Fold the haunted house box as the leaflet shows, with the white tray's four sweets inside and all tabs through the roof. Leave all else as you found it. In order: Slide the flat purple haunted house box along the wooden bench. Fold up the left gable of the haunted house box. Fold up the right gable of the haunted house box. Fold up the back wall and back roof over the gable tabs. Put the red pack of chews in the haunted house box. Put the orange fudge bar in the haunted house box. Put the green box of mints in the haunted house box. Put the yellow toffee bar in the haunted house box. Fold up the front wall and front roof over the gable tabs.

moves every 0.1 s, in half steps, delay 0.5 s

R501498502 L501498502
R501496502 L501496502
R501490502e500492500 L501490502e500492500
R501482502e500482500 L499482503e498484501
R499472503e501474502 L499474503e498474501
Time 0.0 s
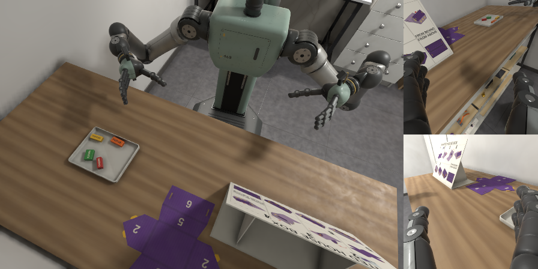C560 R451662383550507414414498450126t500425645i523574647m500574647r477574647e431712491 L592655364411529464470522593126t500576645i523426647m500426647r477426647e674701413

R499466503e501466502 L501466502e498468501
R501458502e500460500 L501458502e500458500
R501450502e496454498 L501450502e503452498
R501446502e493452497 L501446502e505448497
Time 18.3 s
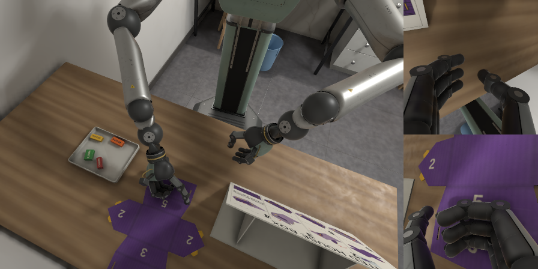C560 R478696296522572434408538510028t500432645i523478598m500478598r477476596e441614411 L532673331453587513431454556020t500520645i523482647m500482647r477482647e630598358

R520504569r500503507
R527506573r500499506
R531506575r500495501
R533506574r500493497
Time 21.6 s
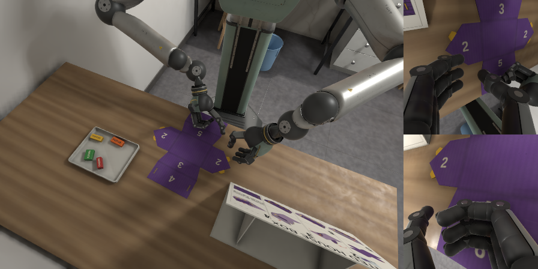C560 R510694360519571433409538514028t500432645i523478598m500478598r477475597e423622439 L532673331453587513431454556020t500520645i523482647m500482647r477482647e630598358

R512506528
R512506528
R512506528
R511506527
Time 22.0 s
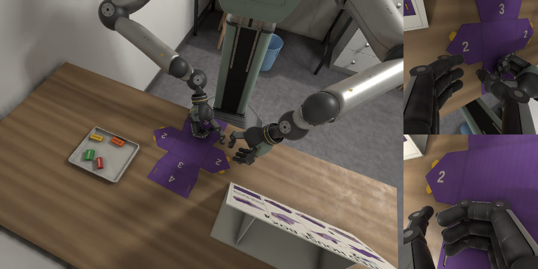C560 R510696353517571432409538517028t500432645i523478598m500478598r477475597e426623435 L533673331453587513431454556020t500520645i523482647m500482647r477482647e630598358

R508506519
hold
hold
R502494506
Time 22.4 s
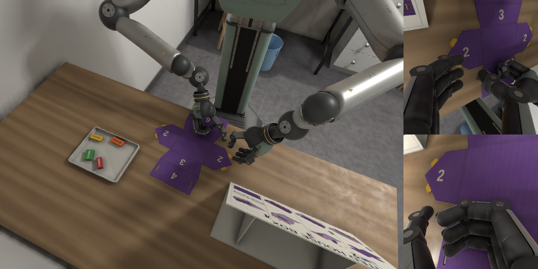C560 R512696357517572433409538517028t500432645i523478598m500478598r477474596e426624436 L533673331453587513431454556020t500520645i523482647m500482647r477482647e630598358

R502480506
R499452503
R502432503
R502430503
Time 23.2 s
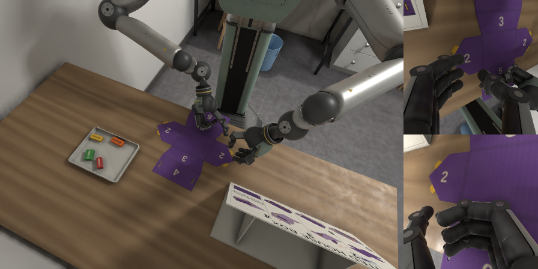C560 R513692361517572432409538516028t500432645i523478598m500478598r477475597e424623437 L533673331453587513431454556020t500520645i523482647m500482647r477482647e630598358

hold
hold
hold
R501500502
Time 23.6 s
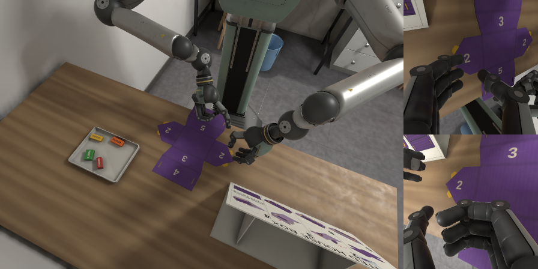C560 R513680361518571432409538516028t500432645i523478598m500478598r477475597e423619435 L533673331452587513431454556020t500520645i523482647m500482647r477482647e630598358

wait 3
R497500509501502502500t500499500i500526541m500526541r500532544 L491518487500504500500
R492500517501502504500t500503500i500540549m500540549r500543549 L482536469500508500500
R489500519501502504500t500507500 L478538467500508500500
R490500521501502504500t500508500 L482530473500506500500
R491498523499504506500r500509504 L491516487
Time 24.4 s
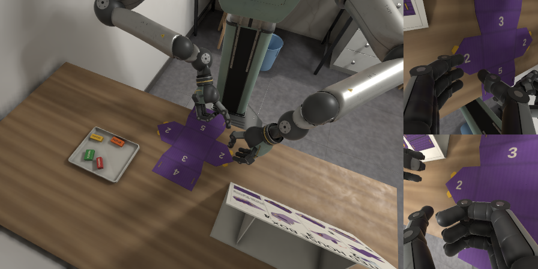C560 R513680361517571432409538516028t500432645i523478598m500478598r477475597e423619435 L533673331453587513431454556020t500520645i523482647m500482647r477482647e630598358

R493498522501504504500t500504500
R493498522501502504500t500505499 L502498503498500501500
R492500520501502504500t500508499
R492502520502504506500t500510500 L501500502
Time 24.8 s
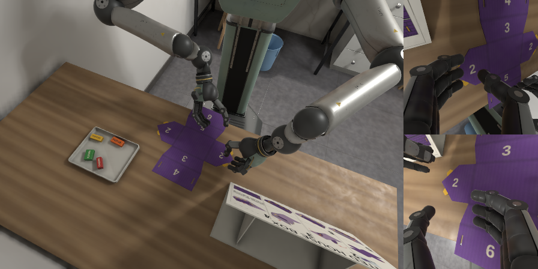C560 R511680364515572432408536518059t500436645i523513645m500513645r477513645e423619436 L529680325453587516434454559020t500520645i523482647m500482647r477482647e622600356

R492500517501504504500t500511500
R495498511499502503500t500512500
Rt500513500 L501498502
Rt500512500
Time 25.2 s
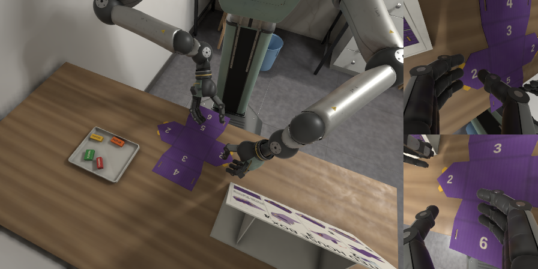C560 R509680368511572432407532520059t500441645i523518646m500518646r477518647e422619437 L528681324453587516434454560020t500520645i523482647m500482647r477482647e619600356

Rt500512500
Rt500512500
Rt500512500
Rt500512500
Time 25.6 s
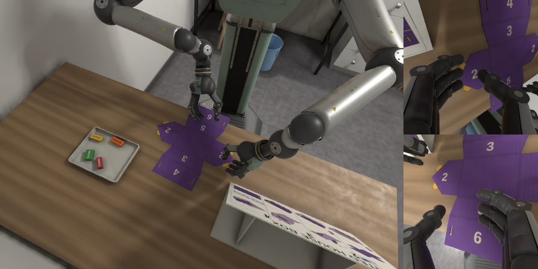C560 R508680371507573432407530522047t500453645i523518646m500518646r477518647e422620438 L528681323453587516434454560020t500520645i523482647m500482647r477482647e619600356

hold
Rt500507498i500496499m500496499r500496499
R502504503t500502500i500501500m500501500r500500499 L501502502
R504524502t500503500i500501500m500501500r500501500 L501520504
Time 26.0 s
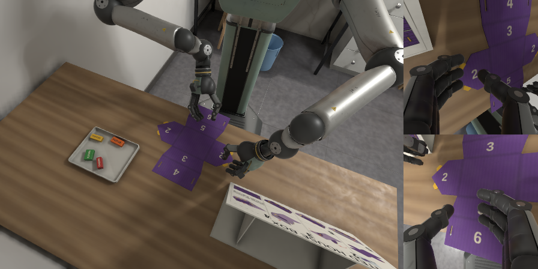C560 R508680371507573432407530522034t500467645i523518646m500518646r477518647e422620438 L528681323453587516434454560020t500520645i523482647m500482647r477482647e619600356

R503540501t500506498i500498499m500498499r500498499 L499538506
R500536500t500515495i500492498m500492498r500493498 L498538504
R498524501t500501500i500501500m500501500r500501500 L499526503
R499518503t500503500i500499500m500499500r500499500 L502518503
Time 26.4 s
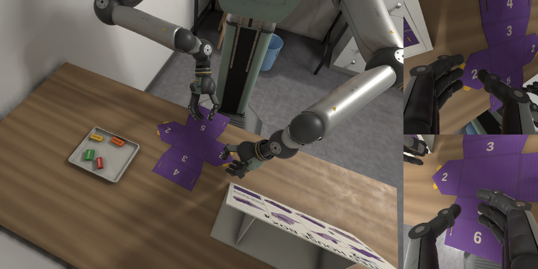C560 R508680371507573432407530522022t500477645i523517646m500517646r477517646e422620438 L528681323453587516434454560020t500520645i523482647m500482647r477482647e619600356

R501514502t500495503i500505502m500505502r500505502 L501512502
Rt500496502i500503501m500503501r500503501 L501506502
R501504502
Rr500505502
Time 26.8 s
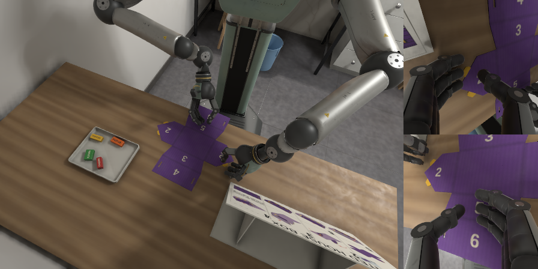C560 R508688371507573432407529522011t500485642i523514645m500514645r477514645e422620438 L528689324453587516434454560020t500520645i523482647m500482647r477482647e618604356

Rr500506502
Rr500507503
Rr500508503 L501502502
Rr500509503 L501504502r500498501
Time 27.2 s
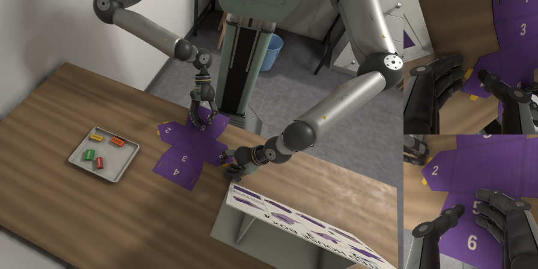C560 R508690371507573432407529522019t500481645i523518647m500518647r477514645e422619438 L528691324453587516434454560020t500520645i523482647m500482647r477483646e617605357

Rr500509503 Lr500497501
Rr500510503 Lr500496501
R501504502r500510504 Lr500495501
Rr500511504
Rr500512504 L498502504r500494502
R501510502 L494502509
R499514503r500512504 L488502515
Rr500513504 L483502518r500494503
Rr500514504 L482502517
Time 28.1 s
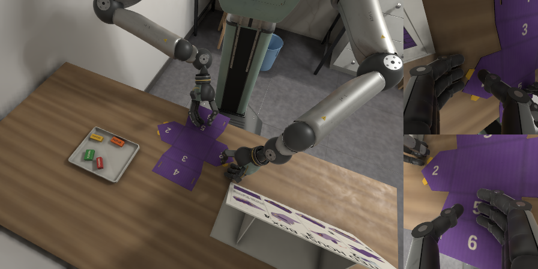C560 R508690371507573432407530522020t500480645i523518647m500518647r477515645e422619438 L528691324453587516434454560020t500520645i523482647m500482647r477484645e617605357

R501512502r500515505 L489496512
Rr500516505 L492490510r500496502
Rr500517505 L494486506r500499501
L498484501r500502500
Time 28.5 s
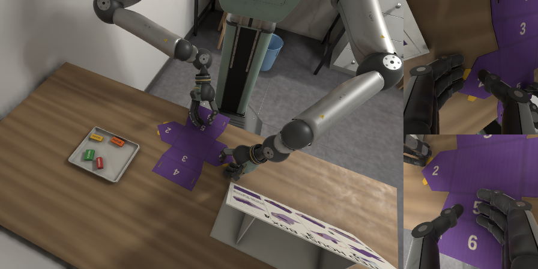C560 R508690371507573432407530522020t500480645i523518647m500518647r477515645e422619438 L527691325453587516434454560020t500520645i523482647m500482647r477483646e616605357

Rr500518505 L512490489r500505499
Rr500519505 L523502480r500505499
Rr500520505 L519516485r500504499
Rr500521505 L507522496r500503499
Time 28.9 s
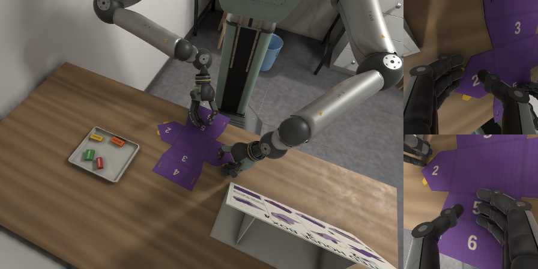C560 R508690371507573432407530522020t500480645i523518647m500518647r477515645e422619438 L525690327454587516434454560020t500520645i523482647m500482647r477475649e616605357

L494516506r500502499
Rr500521506 L487506513
Rr500522506 L483502518
L485500517r500496501
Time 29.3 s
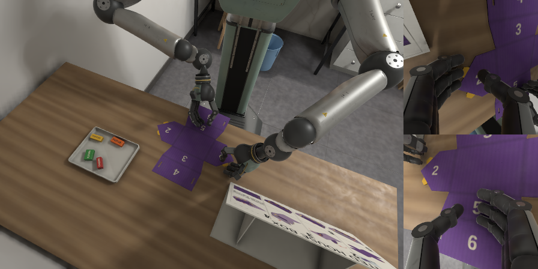C560 R508690371507573432407530522020t500480645i523518647m500518647r477515645e422619438 L528689324453587516434454560020t500520645i523482647m500482647r477479648e617604357

Rr500523506 L489494512
L492490510r500498501
Rr500523505 L493484507r500501501
Rr500524505 L493478507
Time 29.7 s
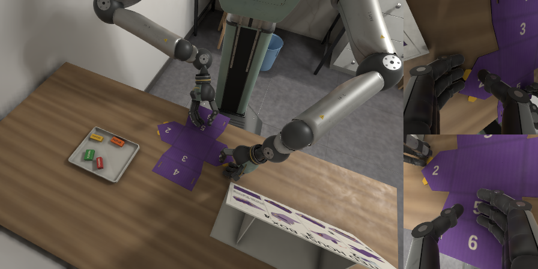C560 R508690371507573432407530522020t500480645i523518647m500518647r477516645e422619438 L526691325453587516434454560020t500520645i523482647m500482647r477484646e616605357

L488470508r500506499
Rr500525505 L484464508r500508498
Rr500525505 L479460512r500510498
Rr500525505 L476462514r500512497
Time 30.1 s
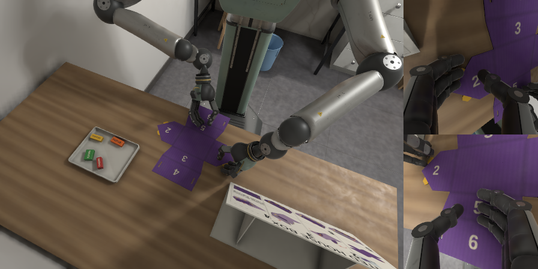C560 R508689371507573432407530522020t500480645i523518647m500518647r477516646e422619438 L525690327453587516434454560020t500520645i523482647m500482647r477477647e616605357

Rr500526505 L472464516r500514497
L473470518r500515496
L480482516r500516496
Rr500526505 Lr500514496
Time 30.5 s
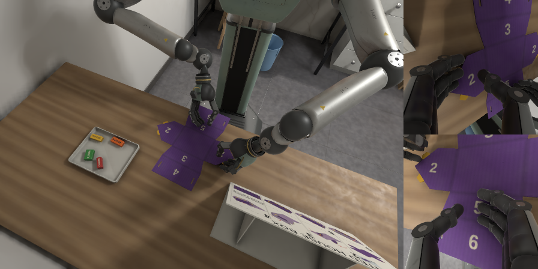C560 R508689371507573432407530522020t500480645i523518647m500518647r477517646e422619438 L523684328454587515434454560020t500520645i523482647m500482647r477474649e616603356

L494502509
Rr500527505
Lr500504500
Lr500501501
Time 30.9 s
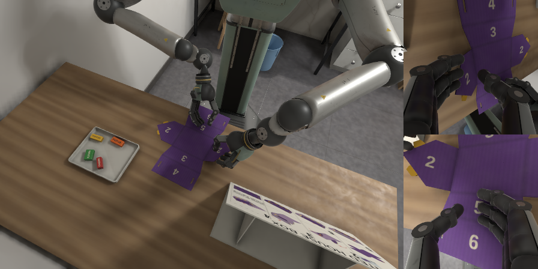C560 R508689371507573432407530522020t500480645i523518647m500518647r477517646e422619438 L519676329454587515434455560020t500520645i523482647m500482647r477479647e615599355

Rr500528505 Lr500498502
Lr500496503
L484496516r500495503
Rr500529505 L465484523r500495503
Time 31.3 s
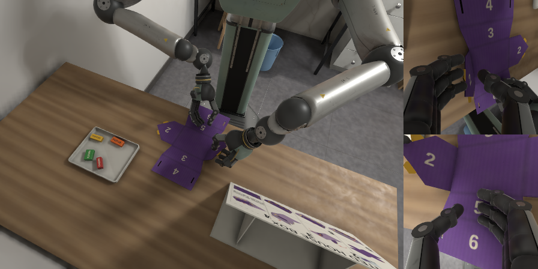C560 R508689371507573432407530522020t500480645i523518647m500518647r477517646e422619438 L518675329453587515434454560020t500520645i523482647m500482647r477489644e614599355

L452480530r500496502
R497514502 L448486530r500495502
R498512501r500529505 L447494533
L449500532500500500500r500494502
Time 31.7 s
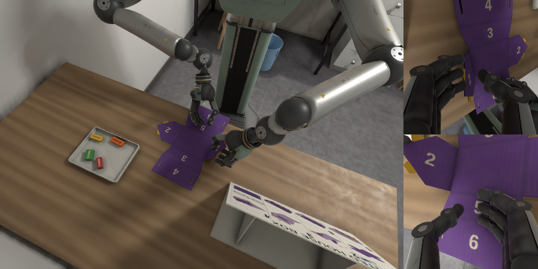C560 R508689371507573432407530522020t500480645i523518647m500518647r477517646e422619438 L518675329453587515434454560020t500520645i523482647m500482647r477487645e614599355

Rr500529505 L452510532r500494502
R496512501 L455518530r500498500
L458530531r500501500
R496512501 L463540527r500501499
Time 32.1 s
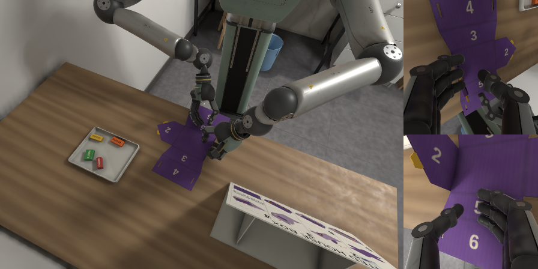C560 R508689371508573432407530522020t500480645i523518647m500518647r477518646e422619438 L508671335453587516435454560020t500520645i523482647m500482647r477485646e609598355

R496510501 L467544522
L472542516
R496510501499500503500 L480538513r500501500
L487536509
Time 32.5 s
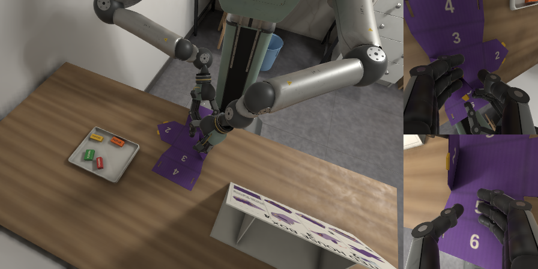C560 R509689371508573432407530522020t500480645i523518647m500518647r477518647e422619438 L498674341453587516435454560021t500520645i523482647m500481647r477480647e600599355

L493524504
L497508502
hold
Rr500527503
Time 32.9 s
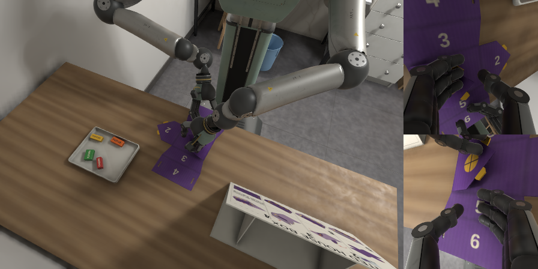C560 R509689371508573432407530522020t500480645i523518647m500518647r477519647e422619438 L491684345453587516434454560021t500520645i523482647m500481647r477481647e594604357

hold
Rr500526503 Lr500499500
hold
hold
hold
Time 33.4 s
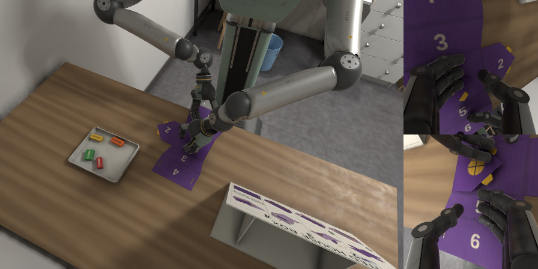C560 R509689371508573432407530522020t500480645i523518647m500518647r477519647e422619438 L490688346453587516434454560021t500520645i523482647m500481647r477482647e591607358

hold
Rr500525503
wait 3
Rr500525504
hold
hold
Rr500524504
hold
hold
L502500499
hold
L501500502
Rr500523504
hold
L508484497
L519462492
R496508501 L529450485
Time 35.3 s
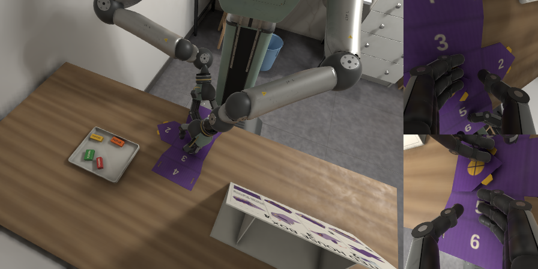C560 R509689371508573432407530522020t500480645i523518647m500518647r477519647e422619438 L490688346453587516434454560021t500520645i523482647m500481647r477482646e591607358

L537454483
L540466480
R494506502r500522504 L538474482
L535486488497498499500
R496506501 L531498496490496499500
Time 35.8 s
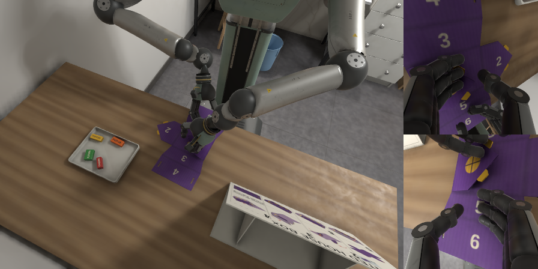C560 R509689371508573432407530522020t500480645i523518647m500518647r477519647e422619438 L493683345453587516434454560021t500520645i523482647m500481647r477482646e594605357

Rr500521504 L527504501488494501500
Rr500520504 L522506504490492499500
L519508507490494499500
L517508508490494499500
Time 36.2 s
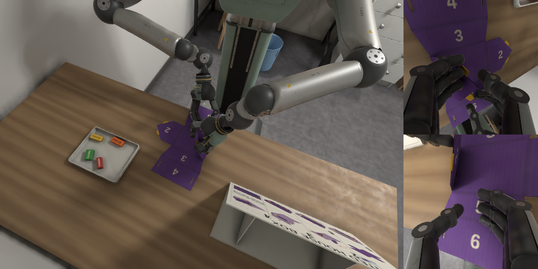C560 R508689371508573432407530522020t500480645i523518647m500518647r477520647e422619438 L501676341453587515434454560021t500520645i523482647m500481647r477482646e602601355

Rr500519503 L514506507493494500500
Rr500518503 L513506505493496500500
L513508505493496500500
L516508506493496500500
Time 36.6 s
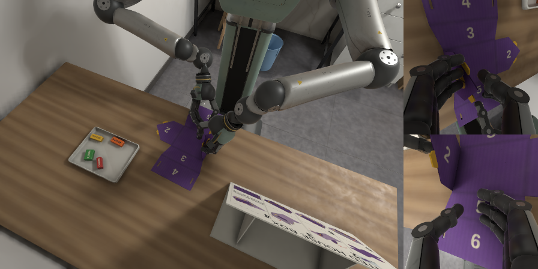C560 R508689371508573432407530522020t500480645i523518647m500518647r477520647e422619438 L506677340453588506431459560021t500520645i523482647m500481647r477482646e609601355

Rr500517503 L511504505
hold
L501500502
Rr500516503
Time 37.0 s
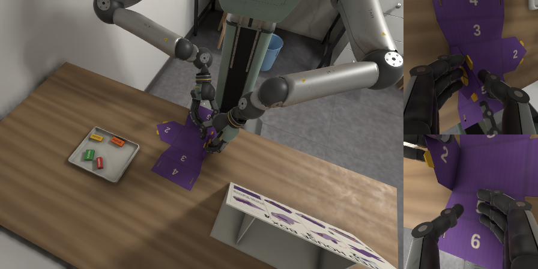C560 R508689371508573432407530522020t500480645i523518647m500518647r477520647e422619438 L510678341453588499429463560021t500520645i523482647m500481647r477482646e614603356

hold
L503500501
Rr500515503 L506500498
L508500497
L506500498
L506500498
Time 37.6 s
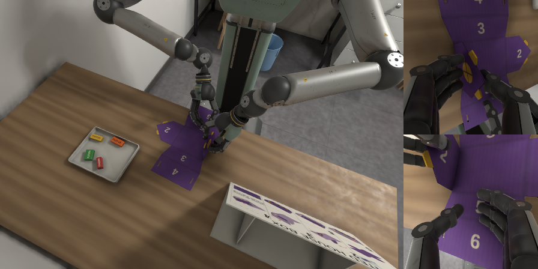C560 R508689371507573432407530522020t500480645i523518647m500518647r477520647e422619438 L511679342453588496428464560021t500520645i523482647m500481647r477482646e617603356

Rr500514503 L508500497
hold
hold
L502500499
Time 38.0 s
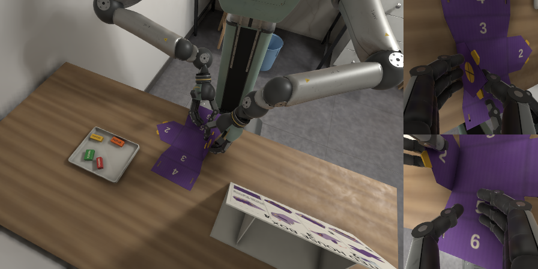C560 R508689371507573432407530522020t500480645i523518647m500518647r477520647e422619438 L513680341453588496428464560021t500520645i523482647m500481647r477482646e618603356

hold
Rr500513503 L503498501
hold
hold
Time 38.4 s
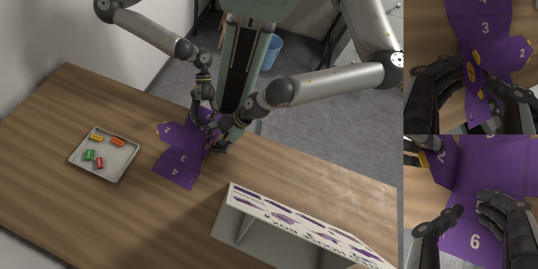C560 R508689371507573432407530522020t500480645i523518647m500518647r477520647e422619438 L514680341453588496428464560021t500520645i523482647m500481647r477482646e619603357

hold
L497500502
Rr500512503 L493500504
L492500506
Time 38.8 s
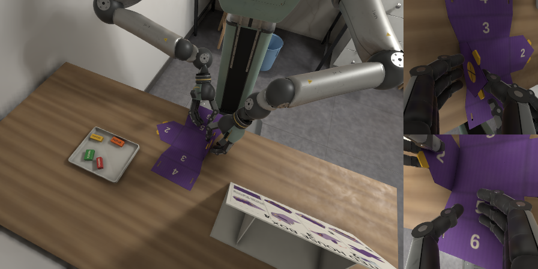C560 R508689371507573432407530522020t500480645i523518647m500518647r477519647e422619438 L514680341453588496428464560021t500520645i523482647m500481647r477482646e619603357

L490498507
L490498507
L492498506
hold
hold
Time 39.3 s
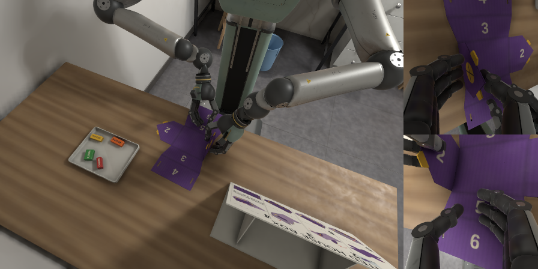C560 R508689371507573432407530522020t500480645i523518647m500518647r477519647e422619438 L513680341453588496428464560021t500520645i523482647m500481647r477482646e618603357

Rr500512503
hold
Rr500511503
L504496499
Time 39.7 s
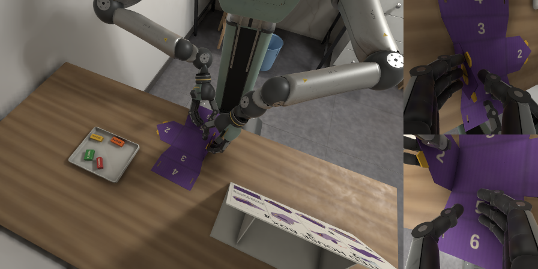C560 R508689371507573432407530522020t500480645i523518647m500518647r477519647e422619438 L511680342453588496428464560021t500520645i523482647m500481647r477482646e617603356

L511490498
L511470502
R500504500 L511452509
R498498501 L514450524495498503500
R498490501 L521460539489496505500
R501486502r500509503 L526476553482496509500
R501480502 L527488561479496512500
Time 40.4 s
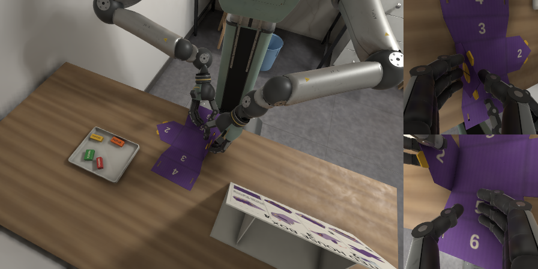C560 R508689371507573432407530522020t500480645i523518647m500518647r477519647e422619438 L513678342453588496428464559021t500520645i523482647m500481647r477482647e618603356

R497464502502498499500r500494499 L516502564482494512500
R484450501505498497500r500490497 L497514557482494512500
R451464495513496494500 L481526547485496510500
R416486486519492489500r500495498 L470530537488498508500
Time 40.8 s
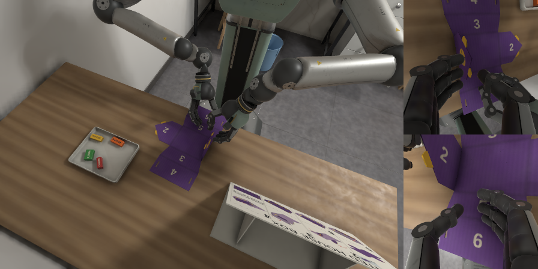C560 R508688371507573432407529522020t500480645i523518647m500518647r477526649e422619439 L516669347451586490428466560021t500520645i523482647m500481647r477482647e623599357

R401498485522488485500 L464534532492498506500
R400500483523488484500 L461536531492498506500t500501500
R402502487523488484500 L465534526491498504500
R405500484523488484500 L470528523492498506500
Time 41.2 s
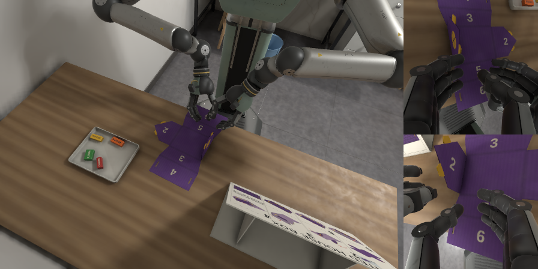C560 R506680371510574434407531521020t500480645i523518647m500518647r477522648e421619440 L518670360444579475428469562021t500520645i523482647m500481647r477482647e630604359

R405502484523488484500 L484518516495498503500
R408502485523490484500
R422500488520490487500 L501498502
R443500490515492490500
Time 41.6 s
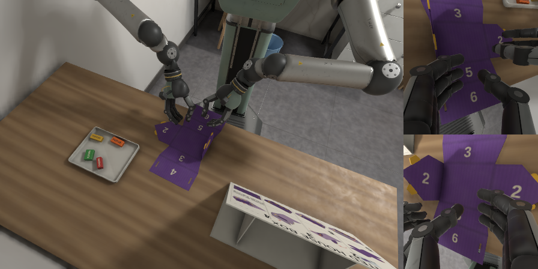C560 R485680367523583448409537519020t500480645i523518647m500518647r477519647e412607452 L510678366442575469428470563021t500520645i523482647m500481647r477482647e625614361

R471500496508496494500
R491498501
hold
hold
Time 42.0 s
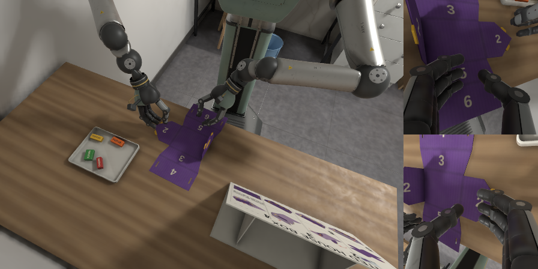C560 R464681364536587465412544519020t500480645i523518647m500518647r477519647e409601457 L506681368441573466428471563021t500520645i523482647m500481647r477482647e621619362

hold
hold
hold
R504498499
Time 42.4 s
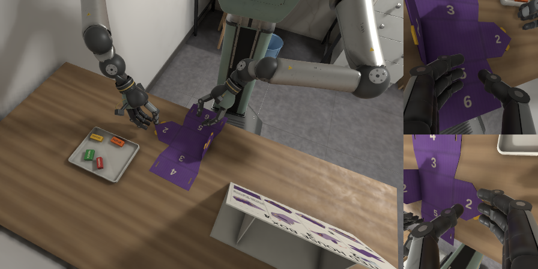C560 R458681363540587471413546518020t500480645i523518647m500518647r477519647e410600455 L506681368441573466428471563021t500520645i523482647m500481647r477482647e621619362

hold
hold
hold
R499524498 L497520502
R495546496 L492540503500498500500
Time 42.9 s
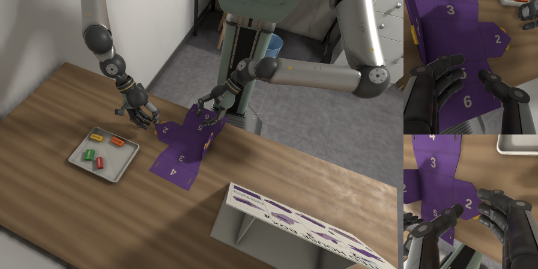C560 R458682363540587471413546519020t500480645i523518647m500518647r477519647e410600455 L506681368441573466428471563021t500520645i523482647m500481647r477482647e621619362

R496548498500498500500 L494538502
R498534497 L499522503
R500524500 L503516501
R503514501 L504514502
R504508502
